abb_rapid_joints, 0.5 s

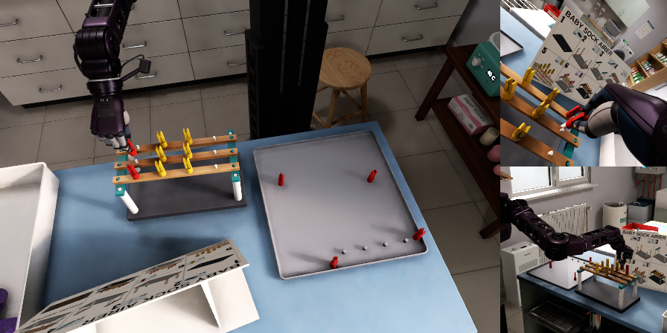R joints 113 126 -111 99 79 -51 -4, 256 -589 215, 4 -1 -100, 93 -36 4, 0, tips 13 31 104, 13 47 105, 6 37 54, -8 35 48, -18 35 44. Torso joints 814. Base. Camera 768 -520 809, -50 20 -84, 42 91 -3
MoveAbsJ [113.4,125.8,-110.8,99.4,78.8,-51.4,-3.7], vmax, fine, tool0;
g_MoveTo 0.0;
Set_thumb [12.6,31.1,104.3];
Set_index [13.4,47.2,105.3];
Set_middle [5.5,37.0,54.5];
Set_ring [-8.3,35.1,48.2];
Set_little [-18.4,34.9,43.7];
Set_torso [814.1];
Set_base [0.0,0.0,0.0];

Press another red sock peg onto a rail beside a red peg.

MoveAbsJ [114.2,126.1,-114.2,97.0,80.0,-48.2,-6.8], vmax, fine, tool0;
Set_thumb [13.6,39.5,101.6];
Set_index [14.4,40.1,103.2];
Set_middle [5.5,36.9,54.3];
Set_ring [-8.4,35.2,48.0];
Set_little [-17.9,34.1,44.3];
